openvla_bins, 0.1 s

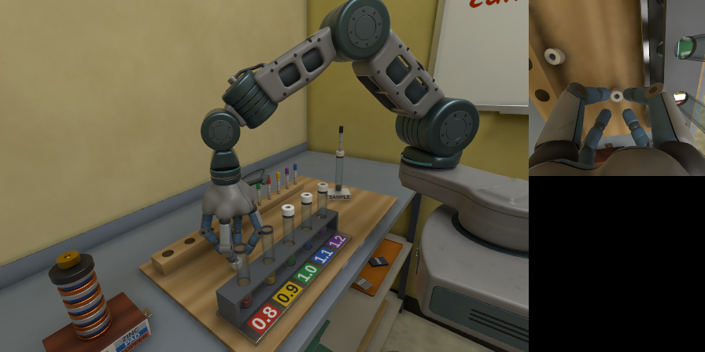R -66 156 585, 6 93 36, -9 36 -93, 36, tips 0 -28 158, 27 0 157, 0 27 158, -28 0 157. Base. Camera 424, -6 -93 -36

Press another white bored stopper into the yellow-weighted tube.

128 133 130 128 128 128 58 128 128 128 128 128 128 128 128 128 128 128 128 128 128 128
